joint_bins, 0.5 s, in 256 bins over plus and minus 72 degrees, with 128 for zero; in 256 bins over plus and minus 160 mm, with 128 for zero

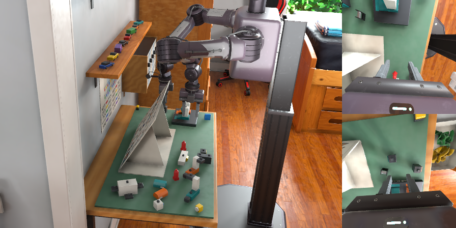R joints 89 27 -120 92 -60 -2 -30, 463 -127 95, -1 0 -100, 9 -100 0, 40. L joints 88 20 -113 121 -70 -14 102, 298 49 139, 0 0 -100, -100 -5 0, 51. Torso joints 740. Base. Camera 94 1689 954, 16 -88 -45, -98 -20 4

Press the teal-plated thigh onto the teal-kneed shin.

123 114 128 104 130 135 120 93 128 128 128 128 128 128 128 118 128 128 128 128
